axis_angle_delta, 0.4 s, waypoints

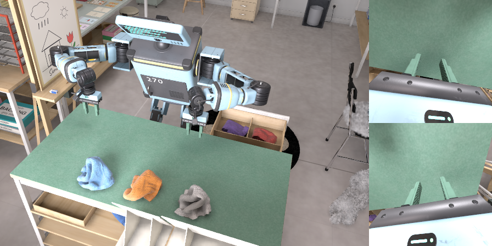R 435 -270 957, 1 1 -100, 2 -100 -1, 47. L 440 268 968, 1 1 -100, -2 -100 -1, 48. Base. Camera 1647 536 2019, -75 -20 -63, -28 96 4

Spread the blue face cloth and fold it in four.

right position: 7.2 1.8 -4.3; rotation: 0.22 -0.63 0.75 20.8; gripper: 4.2
left position: 0.0 0.0 0.0; rotation: 0.17 -0.58 0.80 0.1
base: 0.0 0.0 0.0
